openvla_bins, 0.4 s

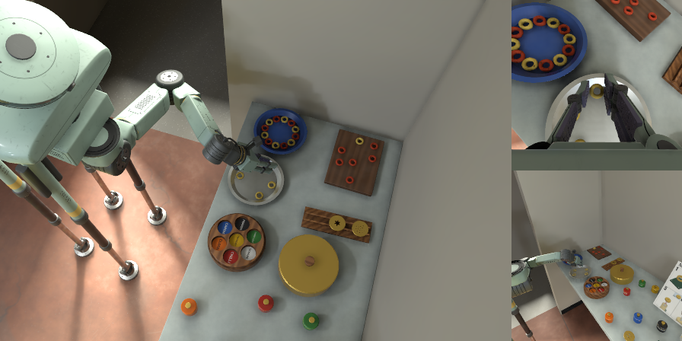R 39 -22 1592, 63 16 76, 45 72 -53, 25. Base. Camera 1473, 1 -44 -90

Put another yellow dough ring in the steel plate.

128 133 139 128 128 128 53 128 128 128
